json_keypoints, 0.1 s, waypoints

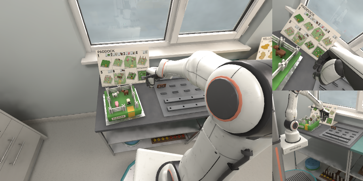R 599 150 131, 1 1 -100, 95 32 1, 8, tips 21 52 176, 34 81 178, 9 81 178, -14 58 93, -30 56 84. Base. Camera 18 168 744, 64 9 -76, 14 -99 0
{"arm": {"points": [598.0, 148.7, 250.6, 586.1, 145.6, 130.4, 612.3, 154.5, 130.8], "thumb": [21.0, 52.0, 176.2], "index": [33.8, 80.9, 178.2], "middle": [9.5, 81.0, 177.9], "ring": [-13.9, 57.5, 93.2], "little": [-30.1, 55.7, 84.5]}, "base": [0.0, 0.0, 0.000]}

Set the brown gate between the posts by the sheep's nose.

{"arm": {"points": [666.1, 86.3, 222.7, 655.3, 82.3, 102.5, 681.3, 91.1, 103.0], "thumb": [21.1, 52.1, 176.1], "middle": [9.4, 80.8, 177.7], "ring": [-13.9, 57.8, 92.9], "little": [-30.2, 56.0, 84.2]}, "base": [0.3, 0.3, 0.000]}
